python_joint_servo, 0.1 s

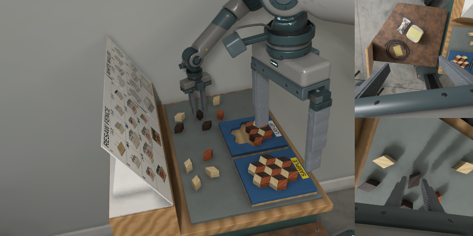R joints 63 80 -98 83 -90 55 -91, 444 -675 54, 0 0 -100, -100 -7 0, 39. L joints 121 31 -102 82 -65 98 -130, 647 197 549, 0 0 -100, 0 -100 0, 128. Torso joints 924. Base. Camera 965 610 955, -26 -79 -56, -91 39 -13
right.servo_j([1.103, 1.395, -1.712, 1.440, -1.579, 0.964, -1.589])
right.gripper.move(0.039)
left.servo_j([2.105, 0.541, -1.781, 1.423, -1.133, 1.710, -2.276])
left.gripper.move(0.128)
torso.move(0.924)
base.move(0.000, 0.000, 0.000)

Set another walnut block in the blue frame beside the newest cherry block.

right.servo_j([1.097, 1.391, -1.714, 1.434, -1.578, 0.956, -1.592])
left.servo_j([2.106, 0.542, -1.781, 1.425, -1.132, 1.710, -2.275])
